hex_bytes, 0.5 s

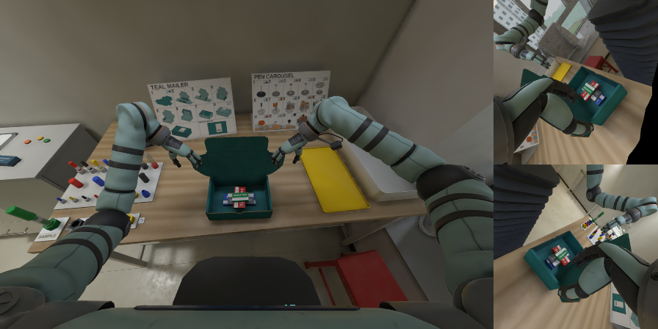R 136 442 358, 0 100 0, -98 0 -21, 50, tips 12 8 105, 18 70 105, 3 71 105. L -202 443 344, 0 100 -1, -99 0 13, 50, tips 13 -8 105, 18 -71 105, 3 -71 105. Base. Head 0 49. Camera 664, 0 78 62, 100 0 0

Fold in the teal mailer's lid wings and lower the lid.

6807A38058017EC4E860780080080080080080080080080068284F7F97FD7F8B0960A800800800800800800800800800800800800800800
